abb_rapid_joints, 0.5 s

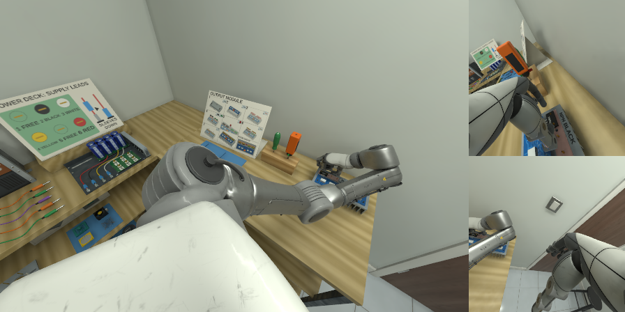R joints 95 49 -59 109 -108 96 -104, 561 -48 405, 0 0 -100, 100 0 0, 104, tips 9 -10 133, 25 112 135, 7 113 135, -11 113 131. L joints 52 -1 9 46 -40 -111 119, 715 308 75, 9 10 -99, 46 -89 -5, 25, tips 15 -22 122, 17 -78 124, 7 -49 67, -11 -46 60. Torso joints 760. Base. Head 63 45. Camera 95 72 661, 32 63 -70, 89 -46 0
T_ROB_R: MoveAbsJ [94.5,49.3,-58.6,108.7,-108.5,96.4,-103.6], vmax, fine, tool0;
T_ROB_R: g_MoveTo 103.7;
T_ROB_R: Set_thumb [8.8,-9.9,133.1];
T_ROB_R: Set_index [24.9,112.2,134.9];
T_ROB_R: Set_middle [6.5,112.7,135.3];
T_ROB_R: Set_ring [-11.4,113.1,131.4];
T_ROB_L: MoveAbsJ [52.2,-1.4,9.0,46.3,-40.0,-111.3,118.6], vmax, fine, tool0;
T_ROB_L: g_MoveTo 25.3;
T_ROB_L: Set_thumb [15.0,-21.8,122.2];
T_ROB_L: Set_index [16.8,-77.8,124.1];
T_ROB_L: Set_middle [6.9,-48.7,67.4];
T_ROB_L: Set_ring [-11.1,-46.5,60.0];
Set_torso [759.6];
Set_base [0.0,0.0,0.0];
Set_head [62.9,44.6];

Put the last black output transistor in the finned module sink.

T_ROB_R: MoveAbsJ [94.5,49.2,-58.7,108.7,-108.5,96.4,-103.6], vmax, fine, tool0;
T_ROB_L: MoveAbsJ [34.0,-6.6,8.2,81.7,-52.7,-115.5,95.2], vmax, fine, tool0;
T_ROB_L: g_MoveTo 21.0;
T_ROB_L: Set_thumb [15.0,-24.9,122.2];
T_ROB_L: Set_index [16.8,-76.8,123.1];
T_ROB_L: Set_middle [6.9,-46.6,79.9];
T_ROB_L: Set_ring [-11.1,-44.1,70.6];
